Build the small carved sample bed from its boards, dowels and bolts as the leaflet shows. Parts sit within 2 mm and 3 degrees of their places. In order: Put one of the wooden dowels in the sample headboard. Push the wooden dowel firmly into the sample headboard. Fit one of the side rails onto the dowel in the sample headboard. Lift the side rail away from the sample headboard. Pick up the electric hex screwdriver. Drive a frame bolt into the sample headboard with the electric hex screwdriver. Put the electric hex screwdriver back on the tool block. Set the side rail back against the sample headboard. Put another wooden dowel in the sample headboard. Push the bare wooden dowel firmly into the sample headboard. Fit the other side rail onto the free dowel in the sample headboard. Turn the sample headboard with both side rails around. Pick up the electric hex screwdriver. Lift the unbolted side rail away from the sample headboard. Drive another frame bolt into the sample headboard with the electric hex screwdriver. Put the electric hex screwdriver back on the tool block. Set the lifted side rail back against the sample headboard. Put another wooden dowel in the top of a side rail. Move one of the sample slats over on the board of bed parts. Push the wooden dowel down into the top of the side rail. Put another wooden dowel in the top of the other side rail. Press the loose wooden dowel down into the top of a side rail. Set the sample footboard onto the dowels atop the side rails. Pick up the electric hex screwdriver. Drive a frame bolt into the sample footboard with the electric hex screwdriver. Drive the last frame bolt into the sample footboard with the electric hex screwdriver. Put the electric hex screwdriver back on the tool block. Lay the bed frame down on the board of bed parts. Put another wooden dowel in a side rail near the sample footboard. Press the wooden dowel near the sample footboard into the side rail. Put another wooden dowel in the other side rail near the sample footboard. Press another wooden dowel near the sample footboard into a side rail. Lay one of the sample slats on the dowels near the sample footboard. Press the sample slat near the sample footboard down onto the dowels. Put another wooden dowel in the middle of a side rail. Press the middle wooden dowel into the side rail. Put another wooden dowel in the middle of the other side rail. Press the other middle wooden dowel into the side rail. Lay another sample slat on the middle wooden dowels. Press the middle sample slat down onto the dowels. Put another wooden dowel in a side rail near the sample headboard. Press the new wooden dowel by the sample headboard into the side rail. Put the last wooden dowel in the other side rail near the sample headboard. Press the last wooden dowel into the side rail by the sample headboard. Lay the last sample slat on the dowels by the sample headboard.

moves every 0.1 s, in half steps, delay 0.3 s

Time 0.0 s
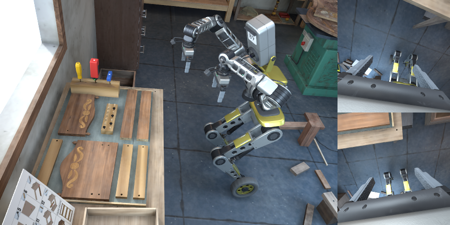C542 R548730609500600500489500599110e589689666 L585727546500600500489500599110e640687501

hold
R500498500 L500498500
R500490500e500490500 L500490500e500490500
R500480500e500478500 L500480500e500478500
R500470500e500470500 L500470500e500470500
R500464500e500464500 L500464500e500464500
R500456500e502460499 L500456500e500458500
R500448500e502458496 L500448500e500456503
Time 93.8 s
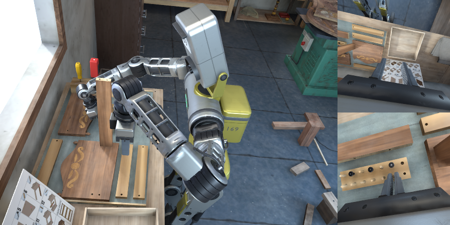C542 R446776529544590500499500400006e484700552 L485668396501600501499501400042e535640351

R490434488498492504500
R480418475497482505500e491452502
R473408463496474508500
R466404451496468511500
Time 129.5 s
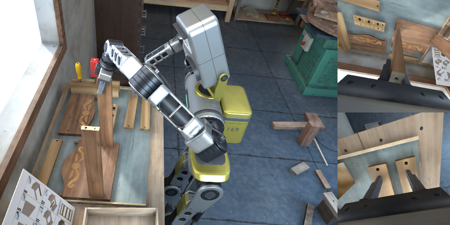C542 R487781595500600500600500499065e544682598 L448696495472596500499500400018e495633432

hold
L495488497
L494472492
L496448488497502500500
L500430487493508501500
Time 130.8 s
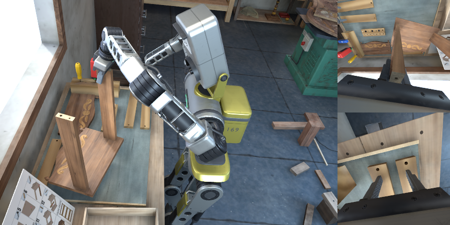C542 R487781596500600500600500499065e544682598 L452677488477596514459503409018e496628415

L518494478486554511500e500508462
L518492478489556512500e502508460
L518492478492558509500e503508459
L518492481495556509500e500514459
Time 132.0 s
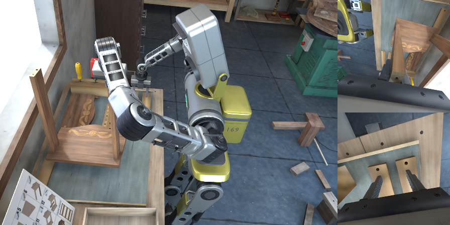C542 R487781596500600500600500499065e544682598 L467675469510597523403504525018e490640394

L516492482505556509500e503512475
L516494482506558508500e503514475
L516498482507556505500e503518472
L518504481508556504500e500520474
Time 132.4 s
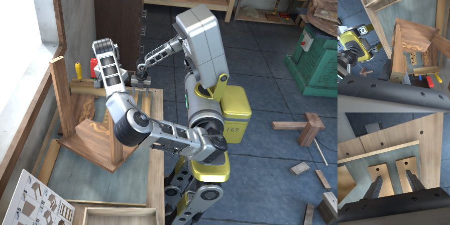C542 R487781596500600500600500499065e544682598 L471675464519597516421506560018e489644393

L518512481511556504500e502518470
L517520483515556506500e508508468
L516524485514552504500e507506471
L513522487511546501500e507504477
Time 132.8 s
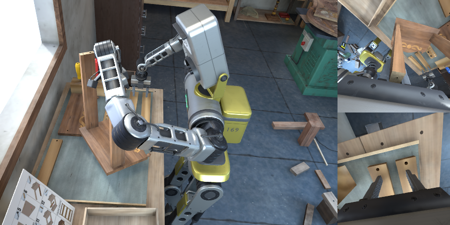C542 R487781596500600500600500499065e544682598 L476677458525597506455506589018e488647391

L509516492510534500500e507498484
L506506498510520500500e507498484
L501498504511508501500e506502485
hold
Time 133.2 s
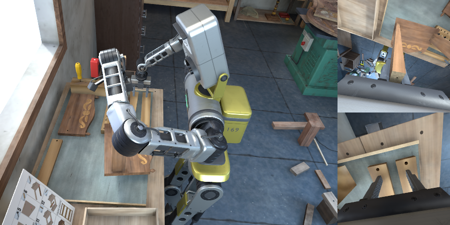C542 R487781596500600500600500499065e544682598 L480684453526597498493504600018e489647388

hold
hold
L498492510515502496500
L498492510516502495500e500506490
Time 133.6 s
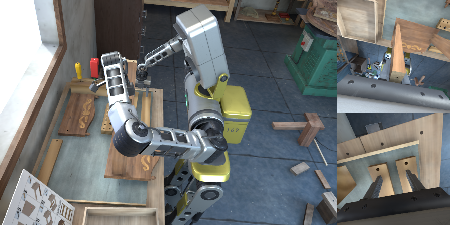C542 R487781596500600500600500499065e544682598 L481685451525597496499505600018e489647388

L498492510516500495500e501502492
hold
L498492507514500499500
hold
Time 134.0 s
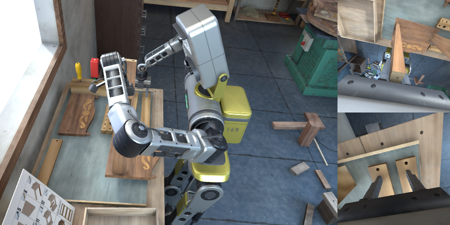C542 R487781596500600500600500499065e544682598 L481685452526596498500502600018e489647387

L498492510
L498492510513500497500
hold
L498492510
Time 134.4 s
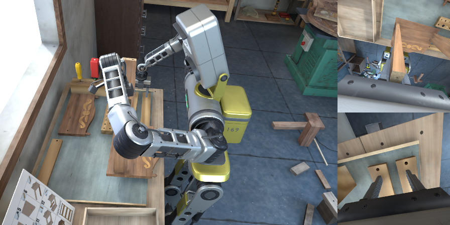C542 R487781596500600500600500499065e544682598 L481685451527596499500501600018e490647386

hold
hold
hold
hold
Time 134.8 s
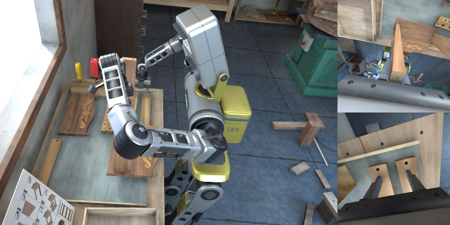C542 R487781596500600500600500499065e544682598 L481685451527596500500500600018e489647386

L499506511513500497500
L500520513515500496500
L500530513
L502532512513500494500
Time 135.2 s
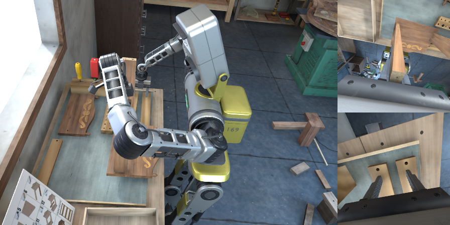C542 R487781596500600500600500499065e544682598 L481686452527596500500500600018e489648386

L500526510
L499516511
L499506511
L498500510
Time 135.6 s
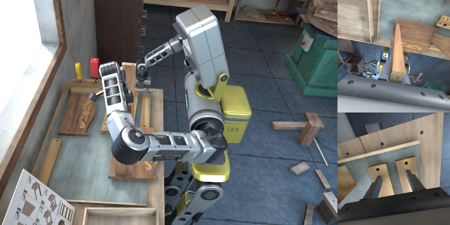C542 R487781596500600500600500499065e544682598 L482695452529596501499499600018e488653384

hold
hold
L497492505
hold
hold
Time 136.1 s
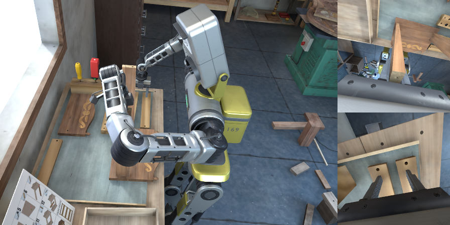C542 R487781596500600500600500499065e544682598 L482696452529596501499499600018e488653384

hold
L499502508500500500540
L499502508500500500540
L498502507503500497540
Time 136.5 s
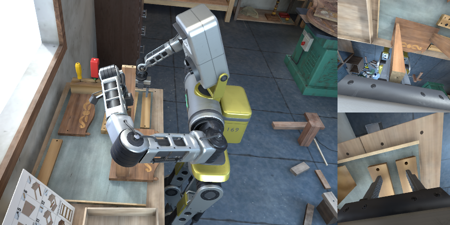C542 R487781596500600500600500499065e544682598 L481696452529596502499499600018e488653384

L498502504503500497524
hold
hold
hold
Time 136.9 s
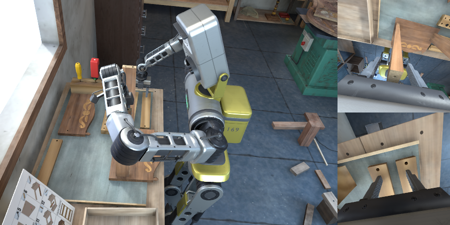C542 R487781596500600500600500499065e544682598 L482696453529596501499499600082e487653385

R507524505 L494492505
R507516505 L488476507500498500500
R505498503 L483450508
R504476505 L479426506500498500500e509458521
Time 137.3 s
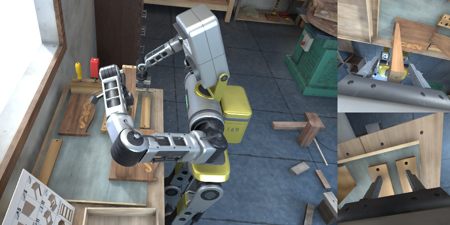C542 R487781596500600500600500499065e544682598 L482696452529596501499499600082e487653385

R487450500502500499500 L478422518502488499500e515442529
R469434499503500497500 L482432538503472497500e512450537
R444430501505500496500 L488454568503450495500e504466543
R424428502507500492500 L496478598507430492500e498478542
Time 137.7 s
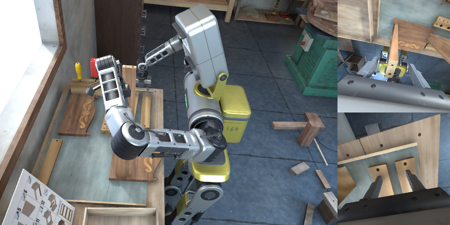C542 R488777597501600500600499499065e545679599 L477683454529596503497498600082e489645389

R414422502509500492500 L502496614510418490500
R412414502509498495500 L502504621510412490500
R415406499510496500500 L502504624510410490500
R421402497512494503500 L502504624512410490500
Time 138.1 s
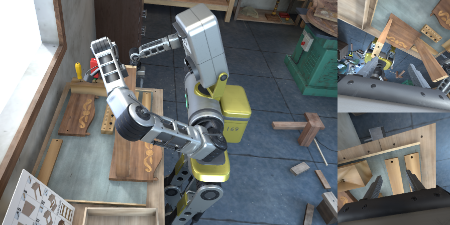C542 R471759597505600506600495499065e538685598 L476675475528593522448495585082e490639399

R426400498512494506500 L501506617512414490500
R426400498511494507500 L500506605511422491500
R419418498515496506500 L499504582508438494500
R409442496518500503500 L498504555505458496500
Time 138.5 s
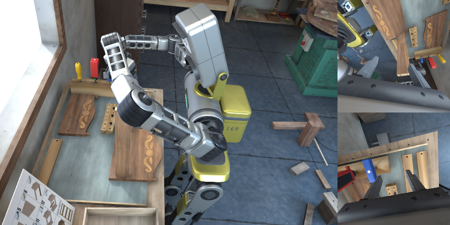C542 R455740597504599513600496502065e523690593 L476675499515590542409496541082e491634409

R404470495520504502500 L498502530503476497500
R401494498522508502500
R419508498521510504500
R443510499515508503500
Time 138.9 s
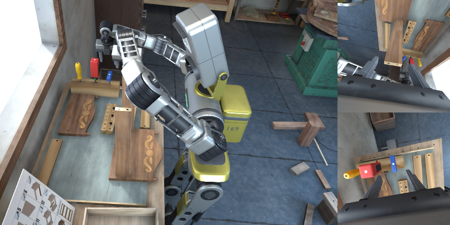C542 R437723596500597524600499503065e504688582 L476676515500587549400500500082e495629419

R468510502508504501500
hold
hold
hold
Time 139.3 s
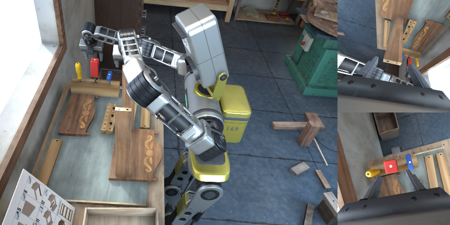C542 R421723595501593535600500497065e491685569 L476676515500587550400500498082e495629418

hold
hold
R502514506 L501512504
R504528512501502502500 L500524510501500502500
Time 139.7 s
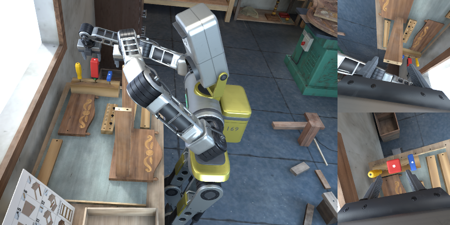C542 R421724596501593536600500497065e491685569 L476676515500587550400500499082e495629418

R504542517 L499536518
R503552523500502500500 L500542523e495510522
R502556524 L500546526e494512525
R502554522 L500546526e493516526
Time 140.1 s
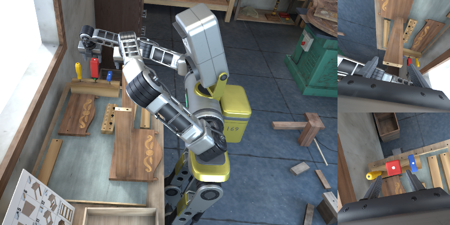C542 R421730598501593537600501496065e492687570 L476681517499587550400500499082e494630420

R501548517 L499542524e493516526
R500542516 L499538521e493516523
R500532513 L500528516e495512517
R501520507 L500518510e499506511
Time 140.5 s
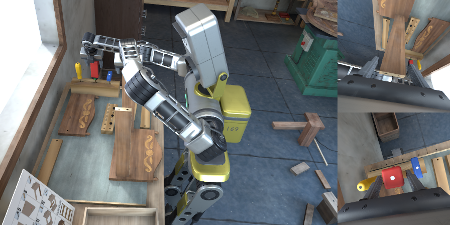C542 R422741603501593537600501495065e492691569 L476691523499587550400500499082e493634426

R501508504 L499508506
L501502502500502500500
hold
hold
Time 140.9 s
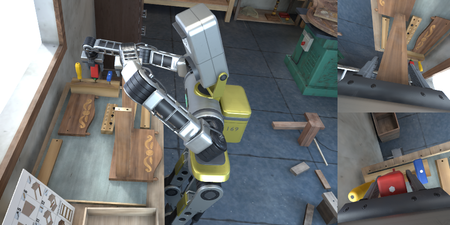C542 R422746605501593537600501495065e491693568 L476695526499587550400500499082e492635429

R500500500500500500460 L500500500500500500460
R500500500500500500460 L500500500500500500460
R500500500500500500460 L500500500500500500460
R500500500500500500490 L500500500500500500490
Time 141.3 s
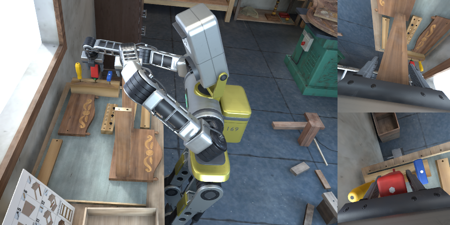C542 R422746605501593537600501495042e491693568 L476695525499587550400500500059e492636429

R500500500500500500490 L500500500500500500490
R500500500500500500490 L500500500500500500490
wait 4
R500486500 L500492487503500500500
R500470500 L499480470508500501500
R502444499 L499460447516500500500
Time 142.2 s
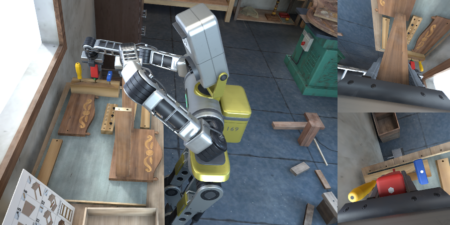C542 R422746605501593537600501495042e491693568 L476695525500587550400500499060e492636429

R500424497 L501446428521500501500
R501412494 L501440412526500500500
R504412489500496500500 L502440403527500499500
R510428471500484500500 L501444399527500499500
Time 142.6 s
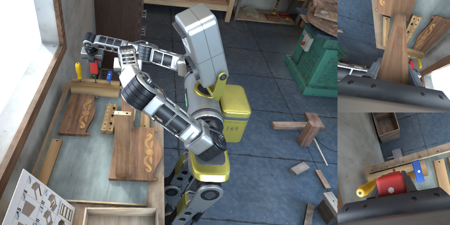C542 R422733605501593536600501495042e492688570 L476686513499579561400500499060e492633413

R516452449500470500500 L501450396526500500500e529532369
R525478429500458500500 L501460402526500500500e535542380
R529496415500450500500 L500468408523500500500
R535506403500444500500 L500470405523500500500
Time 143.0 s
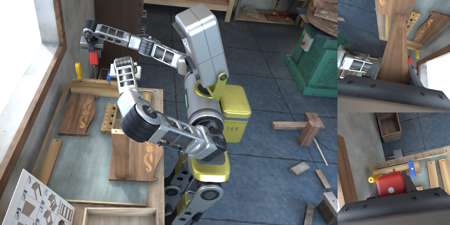C542 R424720597495593536599501512042e496685575 L476675491499565576400500499060e496638383

R538512390499438498500 L500474395526500500500
R539512382499434498500 L500478388526500500500
R539512379500432500500 L500484388526500500500
R540514381500432500500 L500492388526500500500e584568432
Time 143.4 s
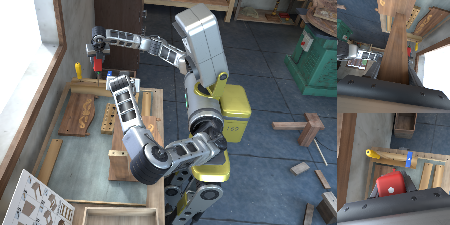C542 R431721578481593532588501548042e507689584 L476669472499551586400500499060e506652360

R540514381499432498500 L500496388526498500500e590558446
R540514381499432498500 L500502388526498500500e590548459
R540514381500432500500 L497508387526500500500
R536520392500440500500 L498514389526500500500
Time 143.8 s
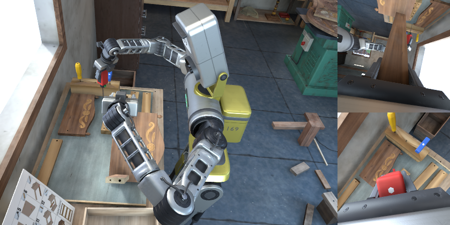C542 R440724552468593519552500585042e511691587 L477666447499532595400500499060e524668344

R531528411499450498500 L499520390526500500500
R522530438499466498500 L499524396523500500500
R512528467498482501500 L499526406521500501500
R504518486498492501500 L500524426517498499500
